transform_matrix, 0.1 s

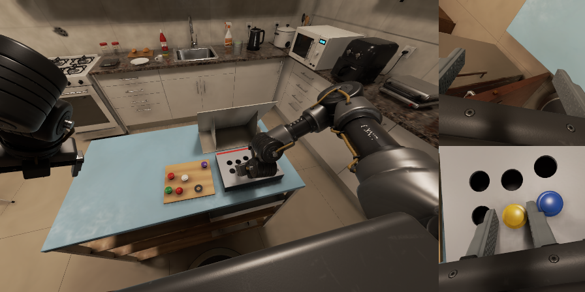R 482 -208 83, 56 7 -83, 12 -99 0, 36. L 381 354 382, 5 62 -78, 41 -73 -55, 110. Base. Camera 126 -18 681, 64 -14 -75, -22 -98 0
right matrix: 0.819 0.124 0.561 0.482 0.104 -0.992 0.067 -0.208 0.565 0.003 -0.825 0.083; gripper: 0.036
left matrix: 0.911 0.409 0.050 0.381 0.292 -0.728 0.620 0.354 0.290 -0.550 -0.783 0.382; gripper: 0.110
base: 0.000 0.000 0.000

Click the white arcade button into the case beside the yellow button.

right matrix: 0.815 0.158 0.558 0.487 0.132 -0.987 0.087 -0.184 0.565 0.003 -0.825 0.110; gripper: 0.040
left matrix: 0.912 0.408 0.050 0.382 0.292 -0.729 0.619 0.354 0.289 -0.550 -0.784 0.381
